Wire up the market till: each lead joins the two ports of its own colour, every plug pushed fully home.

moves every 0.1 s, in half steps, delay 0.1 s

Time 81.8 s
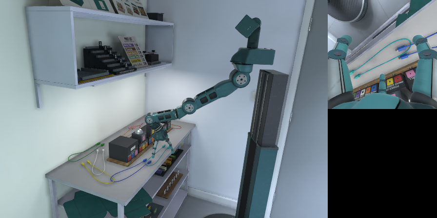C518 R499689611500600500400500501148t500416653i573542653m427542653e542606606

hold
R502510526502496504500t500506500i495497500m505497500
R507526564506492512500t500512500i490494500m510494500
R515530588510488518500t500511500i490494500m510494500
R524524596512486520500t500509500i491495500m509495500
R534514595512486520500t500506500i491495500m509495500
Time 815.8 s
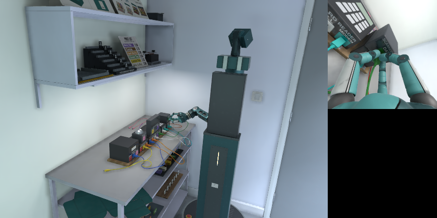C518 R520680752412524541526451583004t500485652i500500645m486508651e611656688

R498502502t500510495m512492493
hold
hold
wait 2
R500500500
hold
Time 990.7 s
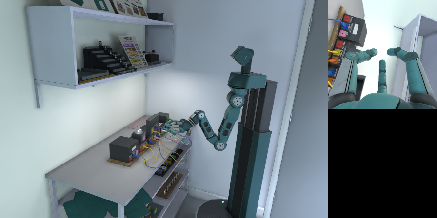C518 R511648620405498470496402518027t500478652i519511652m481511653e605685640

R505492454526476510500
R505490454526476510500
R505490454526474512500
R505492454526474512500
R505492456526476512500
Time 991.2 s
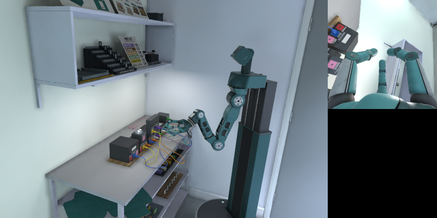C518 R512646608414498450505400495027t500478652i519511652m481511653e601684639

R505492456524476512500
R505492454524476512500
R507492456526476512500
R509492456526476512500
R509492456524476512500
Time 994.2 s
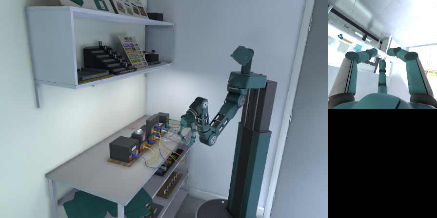C518 R538636540500573432600494494027t500478652i519511652m481511653e575654595

R531492468520474516500
R528492470520476514500
R516494482514486510500
R504498494
R500500500
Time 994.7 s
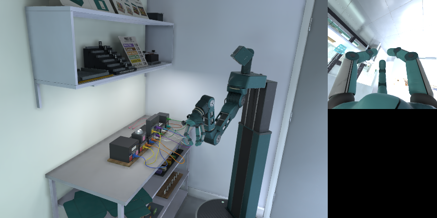C518 R545635532502584447599507514027t500478652i519511652m481511653e578648585

hold
R502498498500498500500
R514496486508490506500
R526494476518480512500
R532490471522474516500
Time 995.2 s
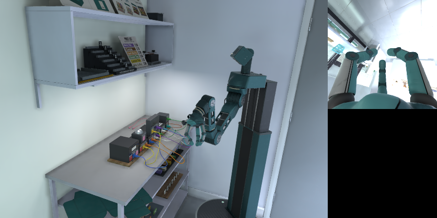C518 R547635531502586449598509518027t500478652i519511652m481511653e579647584

R534490471522474516500
R532490473522474516500
R532492473522474516500
R534492473522476516500
R534492473522476516500
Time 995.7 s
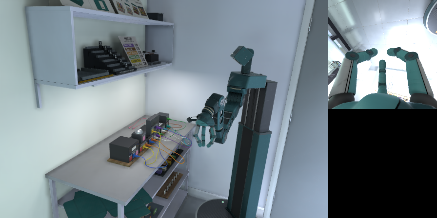C518 R556632523497595470587517546027t500478652i519511652m481511653e588639572

R534492473522474516500
R532492477520476514500
R520494486512486508500
hold
R498500502498498500500
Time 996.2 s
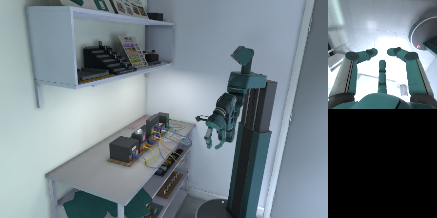C518 R564631518490598485575518564027t500478652i519511652m481511653e594635567

hold
R500500500500500500500
hold
hold
hold
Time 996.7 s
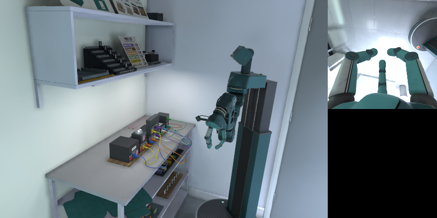C518 R564631518490598484574518565027t500478652i519511652m481511653e594635567

B500500497
B500500491
B500500484
B500500477
R498500502 B500500471
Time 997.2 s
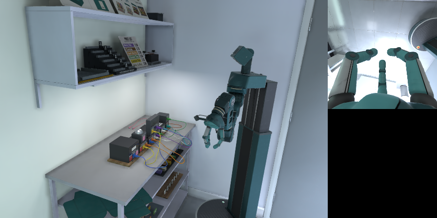C518 R560631521489598485576518562027t500478652i519511652m481511653e591635569

B500500465
R498500502 B500500459
B500500453
B500500448
B500500444
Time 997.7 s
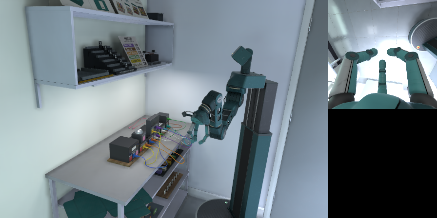C518 R543631533487598486584518551027t500478652i519511652m481511653e582635577

R498500502 B500500440
B500500435
B500500430
B500500427
B500500424
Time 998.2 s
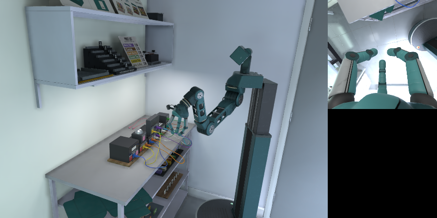C518 R519631560485598490594518530027t500478652i519511652m481511653e567635593

R500498502500502500500 B500500422
B500500420
B500500418
B500500417
B500500416
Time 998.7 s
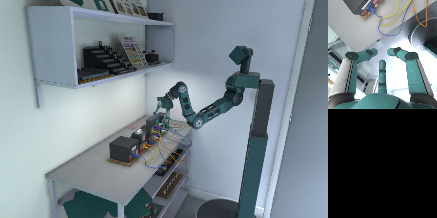C518 R498630602482598495598518500027t500478652i519511652m481511653e554635619

B500500416
B500500417
B500500417
B500500418
B500500420
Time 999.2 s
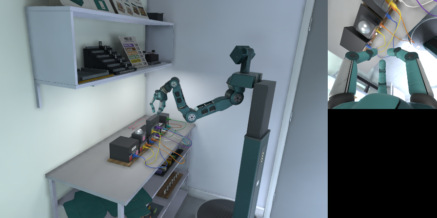C518 R491630650482598501593518469027t500478652i519511652m481511653e549635648

B500500423
B500500427
R500500498 B500500430
B500500433
B500500438
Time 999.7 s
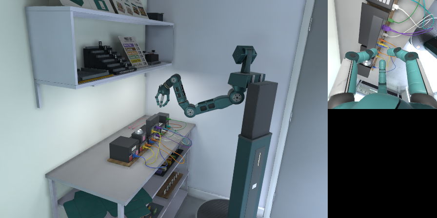C518 R499630693482598506580518443027t500478652i519511652m481511653e554635675

B500500443
B500500448
R500500498 B500500453
B500500458
B500500464
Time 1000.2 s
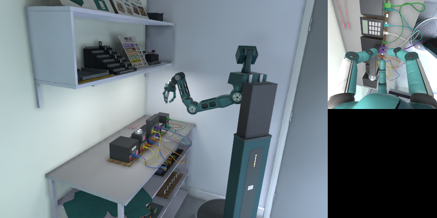C518 R512631723484598510566518427027t500478652i519511652m481511653e562635693

B500500470
B500500476
B500500483
R498500498500498500500 B500500489
hold
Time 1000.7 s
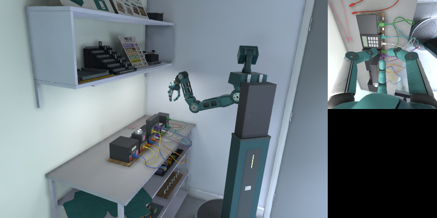C518 R521631736485598511558518421027t500478652i519511652m481511653e567635702

B507500499
B519500501
B534500501
B546500501
B554500500
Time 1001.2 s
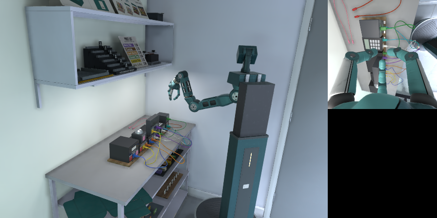C518 R519630743485598512558518421027t500478652i519511652m481511653e566635710

B558500500
B557500500
B553500501
B545500500
R502498496 B533500500
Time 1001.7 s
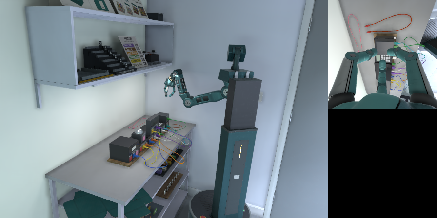C518 R510631777485598511558518421027t500478652i519511652m481511653e556635744

B519500500
B507500503
B500500515
B498500530
R498500496 B499500538
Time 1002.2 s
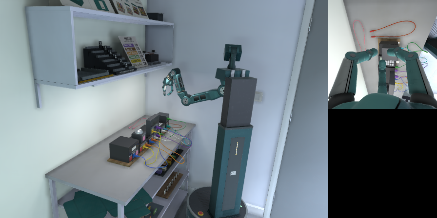C518 R507631781485598511560518422027t500478652i519511652m481511653e554635747

B500500532
B501500515
R502500504
hold
hold
